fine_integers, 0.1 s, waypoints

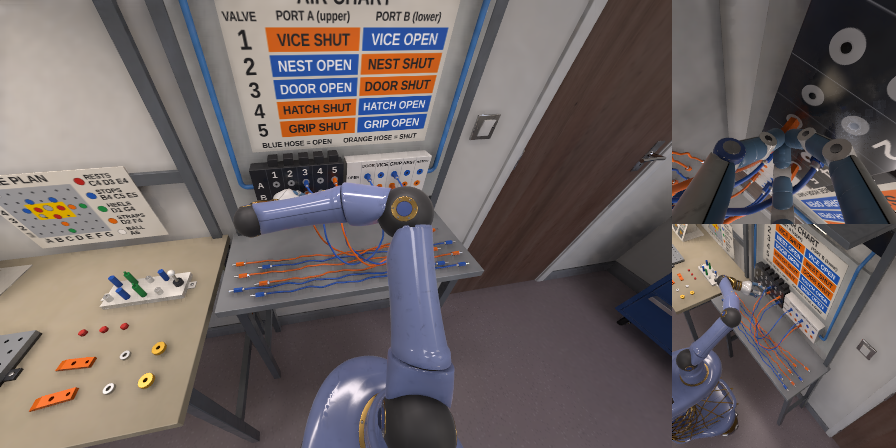R 626 131 207, 79 -49 -36, 33 -15 93, 1, tips 0 -8 147, 7 5 147, -10 3 147. Base. Head -10 41. Camera 20 136 618, 74 -13 -66, -18 -98 0
62649,13068,20685,17223,10051,6378,141,0,-760,14698,666,529,14673,-950,317,14715,0,0,0,-1761,7170

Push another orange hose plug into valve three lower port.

62417,12906,20485,17194,10114,6451,0,0,319,14115,666,427,14657,583,-330,13843,12,10,-4,-1809,7170
